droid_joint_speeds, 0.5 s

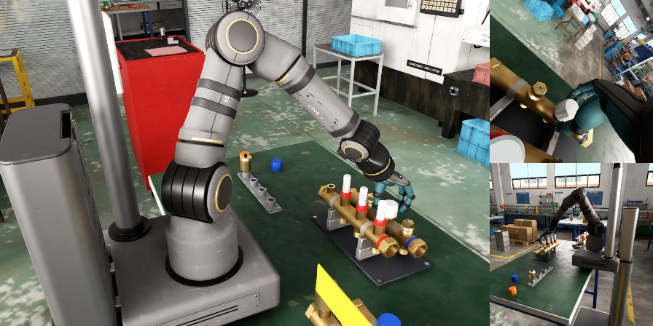R joints -46 26 -51 122 73 13 -57, 499 1 97, -2 0 -100, 99 -11 -2, 45, tips 12 10 104, 20 67 105, 5 68 105. Torso joints 591. Base. Camera -75 -594 620, 32 83 -46, 93 -37 -4

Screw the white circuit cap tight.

[0.74, 0.39, 0.29, -0.65, -0.37, 1.48, -1.42, 0.46, 0.000, 0.002, 0.000, 0.000, 0.000, 0.000, 0.000, 0.000, 0.000, 0.001, 0.000, 0.000, 0.000]
